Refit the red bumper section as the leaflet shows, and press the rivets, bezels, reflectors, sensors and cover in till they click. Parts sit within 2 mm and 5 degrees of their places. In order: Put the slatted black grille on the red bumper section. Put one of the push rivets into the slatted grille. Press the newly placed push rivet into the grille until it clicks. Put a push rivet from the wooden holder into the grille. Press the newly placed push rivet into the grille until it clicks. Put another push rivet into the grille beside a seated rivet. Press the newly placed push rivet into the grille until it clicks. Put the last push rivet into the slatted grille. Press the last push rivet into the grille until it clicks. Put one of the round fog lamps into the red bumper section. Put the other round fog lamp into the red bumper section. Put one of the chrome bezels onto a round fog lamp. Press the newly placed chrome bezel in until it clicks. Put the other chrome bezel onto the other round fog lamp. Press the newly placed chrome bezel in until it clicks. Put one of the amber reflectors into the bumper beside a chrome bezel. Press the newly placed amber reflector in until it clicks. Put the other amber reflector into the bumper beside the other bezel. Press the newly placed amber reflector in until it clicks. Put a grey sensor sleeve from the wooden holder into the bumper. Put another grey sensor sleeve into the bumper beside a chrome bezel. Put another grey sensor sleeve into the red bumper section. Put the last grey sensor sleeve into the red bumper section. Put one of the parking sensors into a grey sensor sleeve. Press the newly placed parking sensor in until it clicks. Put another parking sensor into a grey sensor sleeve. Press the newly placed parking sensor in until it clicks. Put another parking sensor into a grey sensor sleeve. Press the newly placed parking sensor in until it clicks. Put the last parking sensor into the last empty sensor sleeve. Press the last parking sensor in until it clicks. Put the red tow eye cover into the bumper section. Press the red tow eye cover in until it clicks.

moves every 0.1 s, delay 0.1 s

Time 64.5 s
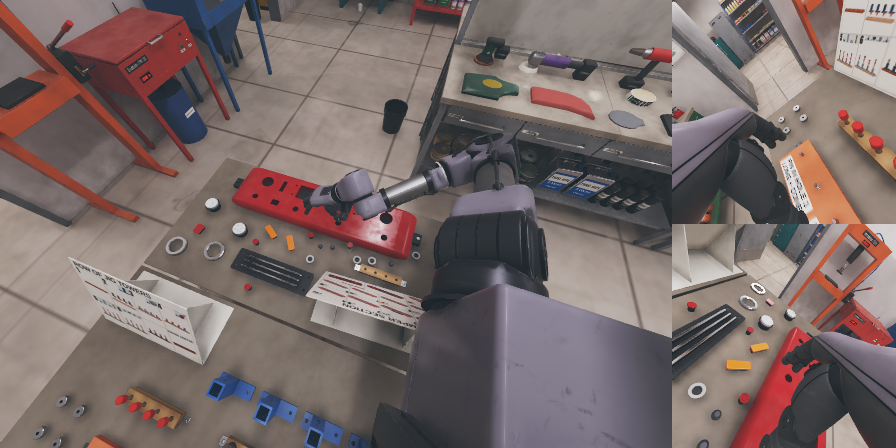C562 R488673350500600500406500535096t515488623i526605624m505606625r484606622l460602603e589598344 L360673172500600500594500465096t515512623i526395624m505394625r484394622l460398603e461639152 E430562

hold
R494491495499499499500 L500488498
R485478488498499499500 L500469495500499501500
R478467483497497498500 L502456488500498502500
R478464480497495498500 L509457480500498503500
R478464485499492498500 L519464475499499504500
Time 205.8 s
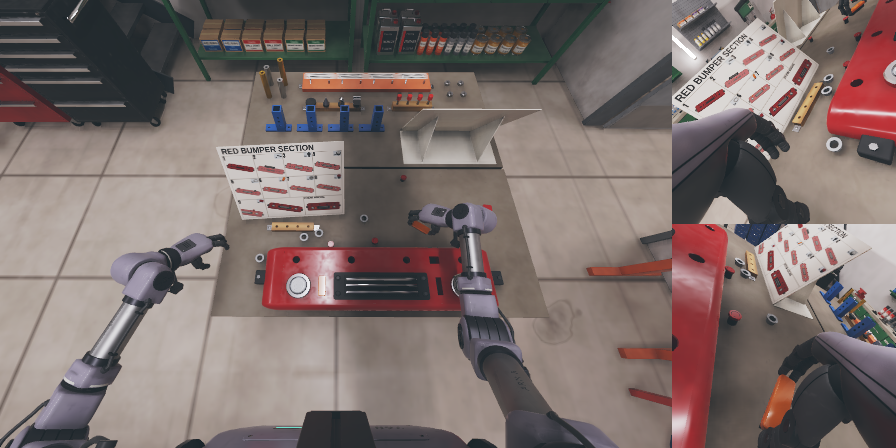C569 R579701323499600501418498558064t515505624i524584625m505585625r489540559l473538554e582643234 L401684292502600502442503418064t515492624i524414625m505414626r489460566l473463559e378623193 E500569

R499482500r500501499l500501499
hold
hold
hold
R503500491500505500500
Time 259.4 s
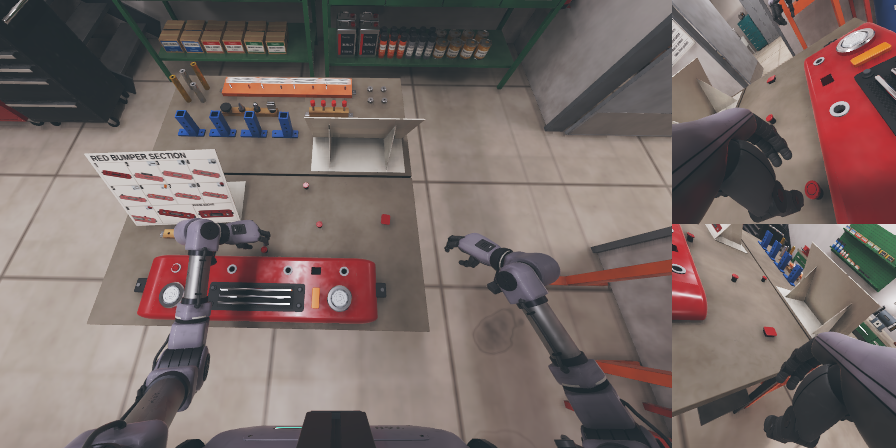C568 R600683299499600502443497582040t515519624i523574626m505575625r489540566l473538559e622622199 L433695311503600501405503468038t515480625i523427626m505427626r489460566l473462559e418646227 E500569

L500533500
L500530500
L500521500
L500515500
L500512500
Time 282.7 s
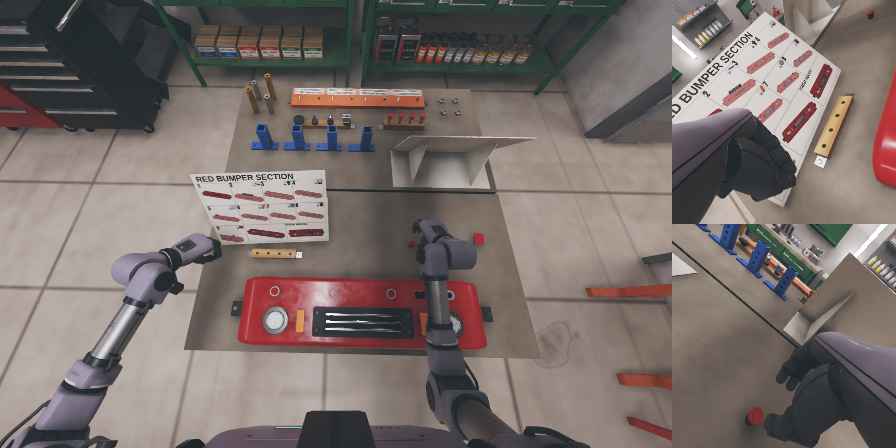C569 R572694310499600502494498600037t515521624i523573625m505573625r489540566l473538560e564653206 L402684292501600502443503418000t515458624i521448625m505448625r488459560l473461555e379623192 E500569

R501515500
R501530499
R500537499
R500536500
R500527500501500499500
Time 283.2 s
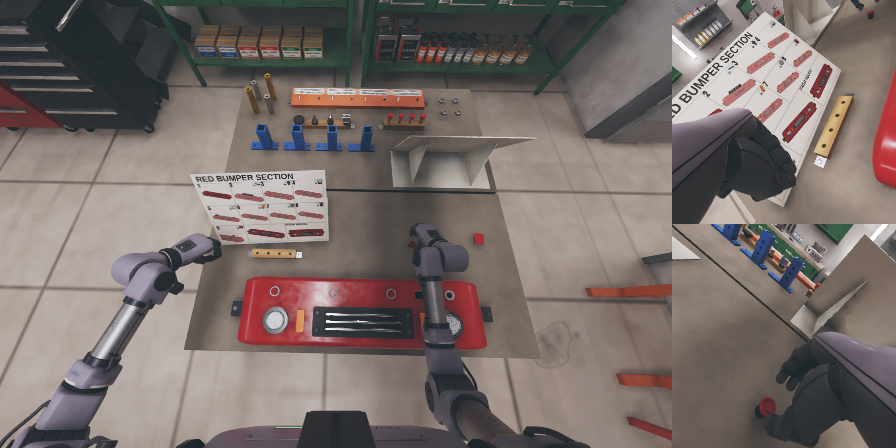C569 R572706310499600502493498600037t515521624i523573625m505573625r489540566l473538560e563654206 L402684292501600502443503418000t515458624i521448625m505448625r488459560l473461555e379623192 E500569

R500517500
R500509499
hold
hold
Rt500501500i500498500m500498500
Rt500505500i499494500m500494500
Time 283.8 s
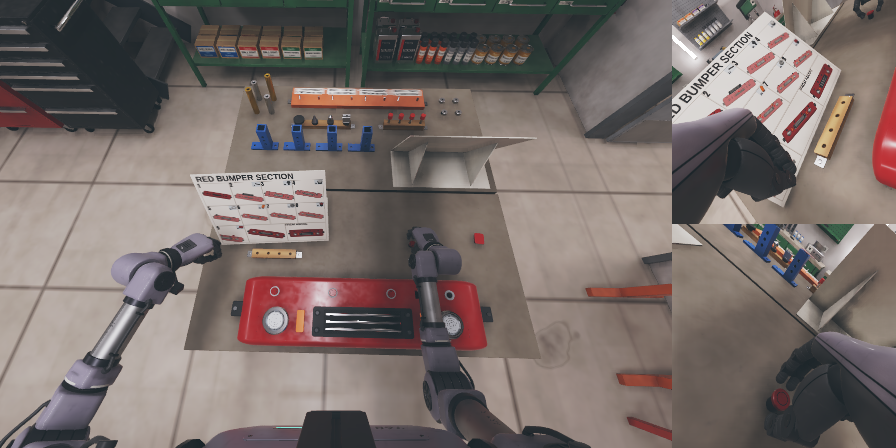C569 R572713310500600503493497600037t515521624i523573625m505573625r489540566l473538560e562654206 L402684292501600502443503418000t515458624i521448625m505448625r488459560l473461555e379623192 E500569

Rt500508500i499491500m500491500
Rt500510500i499490500m500490500
Rt500510500i499494500m500494500
Rt500500501i499494499m500499499
Rt500502499i500497499m500497499r500500499l500500499
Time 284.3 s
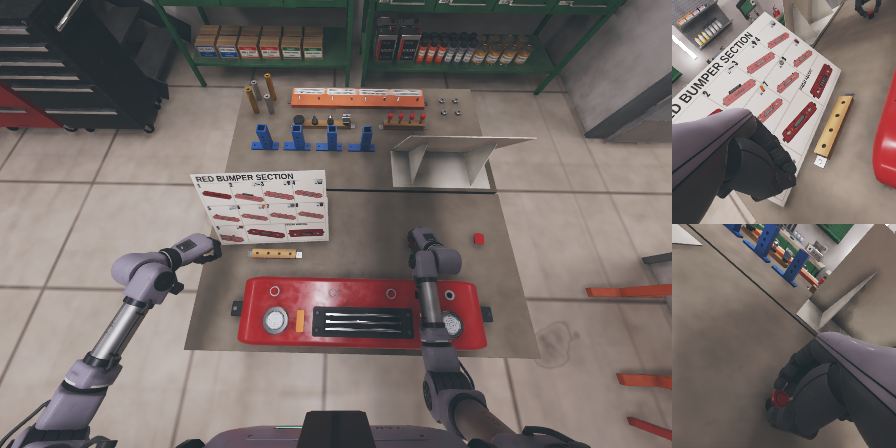C569 R572713310500600503493497600019t515529625i522563626m505564626r489540566l473538560e562654206 L402684292501600502443503418000t515458624i521448625m505448625r488459560l473461555e379623192 E500569

R500501500t501504498m500497499r500500497l500500498
Rt501507498i500497499m500496499l500500497
Rr500500497
R500499500r500501498l500501498
R500494500
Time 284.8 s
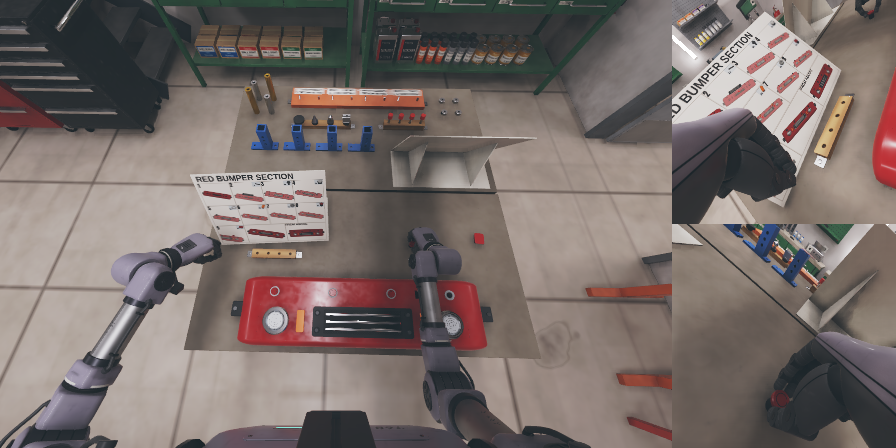C569 R572713310500600503493497600019t515528624i522562625m505563625r489540563l473538557e562654206 L402684292501600502443503418000t515458624i521448625m505448625r488459560l473461555e379623192 E500569

R500486500
R500477500
R500470501
R500467501
R500465500
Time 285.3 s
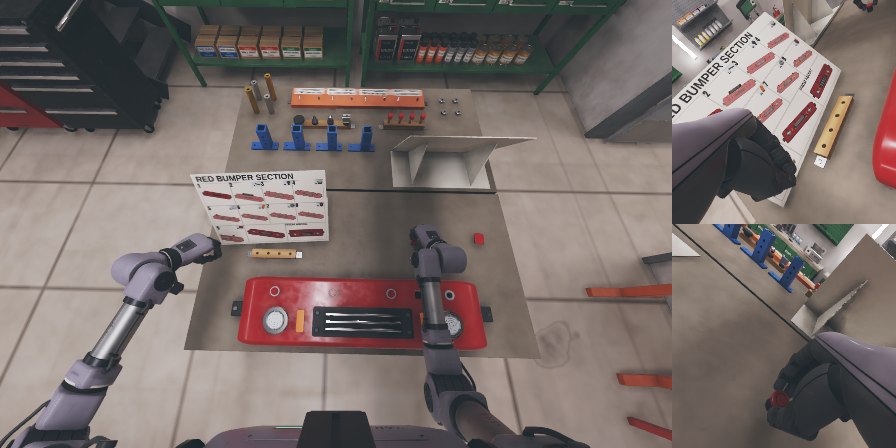C569 R572704310500600503493497600019t515528624i522562625m505562625r489541562l473539556e563654205 L402684292501600502443503418000t515458624i521448625m505448625r488459560l473461555e379623192 E500569

R500470500
R500478500
R500488500
hold
hold
